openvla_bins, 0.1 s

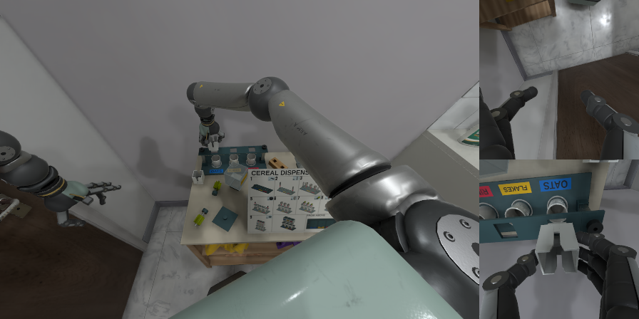R -140 -99 830, -2 45 89, -100 4 -4, 45, tips 0 -33 145, 23 30 147, 0 30 147, -23 30 146. L -511 179 551, 0 67 75, -30 71 -64, 60, tips 0 40 145, 23 -103 129, 0 -38 147, -23 -102 129. Base. Head -25 48. Camera 757, 0 -67 -75

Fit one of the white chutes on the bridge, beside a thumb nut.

128 131 131 128 128 128 61 128 128 128 128 128 128 128 128 128 128 128 128 128 128 128 128 128 128 124 128 128 128 128 128 128 128 128 128 128 128 128 128 128 128 128 128
